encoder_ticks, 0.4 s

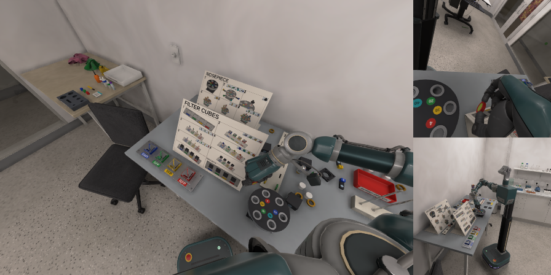R joints 74 95 -99 130 111 -54 -72, 280 -244 150, -1 -2 -100, -3 100 -1, 11, tips 18 29 107, 18 63 108, 6 45 62, -10 43 56, -22 42 51. Torso joints 821. Base. Head -14 51. Camera 124 -24 677, 61 -15 -78, -24 -97 0
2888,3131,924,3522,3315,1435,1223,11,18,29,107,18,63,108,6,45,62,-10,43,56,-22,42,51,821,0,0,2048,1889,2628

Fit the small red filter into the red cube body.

2927,2949,874,3587,3014,1596,1749,0,18,33,104,19,56,105,6,44,63,-11,43,55,-22,42,51,824,0,0,2048,1889,2628
